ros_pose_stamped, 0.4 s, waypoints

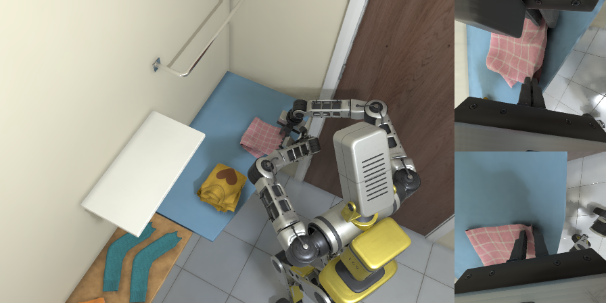R 562 -124 16, 16 12 -98, -82 -53 -20, 15. L 490 -37 27, 55 28 -79, -66 -43 -62, 2. Base. Camera -145 624 1554, 43 -27 -86, -53 -85 0
right_pose: {position: {x: 0.5617, y: -0.1241, z: 0.0155}, orientation: {x: -0.874, y: 0.474, z: -0.043, w: 0.094}}
right_gripper: {position: 0.0152}
left_pose: {position: {x: 0.4900, y: -0.0372, z: 0.0274}, orientation: {x: -0.825, y: 0.461, z: -0.183, w: 0.271}}
left_gripper: {position: 0.0019}
base: {forward: 0.0000, left: 0.0000, turn_left: 0.000}

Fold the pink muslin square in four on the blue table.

right_pose: {position: {x: 0.5645, y: -0.1235, z: 0.0135}, orientation: {x: -0.878, y: 0.477, z: -0.010, w: 0.039}}
right_gripper: {position: 0.0210}
left_pose: {position: {x: 0.4894, y: -0.0366, z: 0.0271}, orientation: {x: -0.825, y: 0.461, z: -0.182, w: 0.271}}
left_gripper: {position: 0.0000}
base: {forward: 0.0000, left: 0.0000, turn_left: -0.001}
